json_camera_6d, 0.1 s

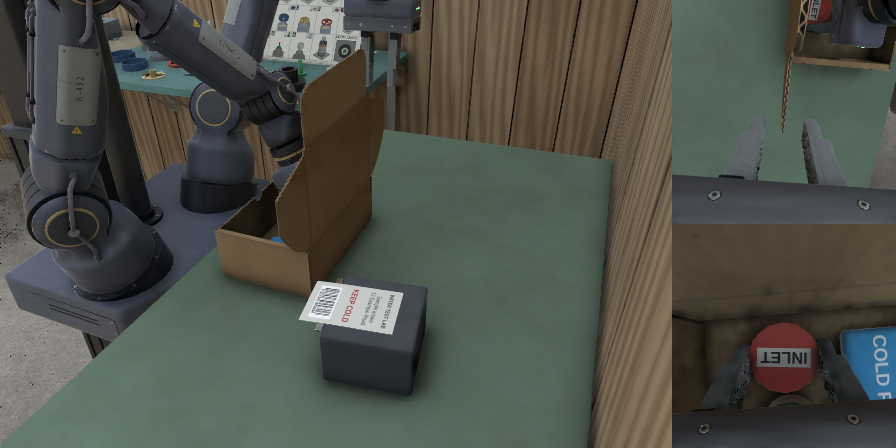R -10 -4 916, 42 84 33, -42 50 -76, 52. L 71 -237 887, 0 89 46, -91 -19 38, 30. Base. Camera 525, -4 -84 -54
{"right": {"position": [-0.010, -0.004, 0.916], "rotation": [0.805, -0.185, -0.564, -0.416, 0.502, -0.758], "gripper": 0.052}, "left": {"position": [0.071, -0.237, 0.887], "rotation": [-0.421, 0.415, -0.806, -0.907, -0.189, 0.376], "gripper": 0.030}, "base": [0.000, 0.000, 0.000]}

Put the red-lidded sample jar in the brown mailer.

{"right": {"position": [-0.010, -0.002, 0.917], "rotation": [0.804, -0.185, -0.564, -0.416, 0.503, -0.758], "gripper": 0.063}, "left": {"position": [0.071, -0.237, 0.887], "rotation": [-0.421, 0.416, -0.806, -0.907, -0.189, 0.376], "gripper": 0.030}, "base": [0.000, 0.000, 0.000]}
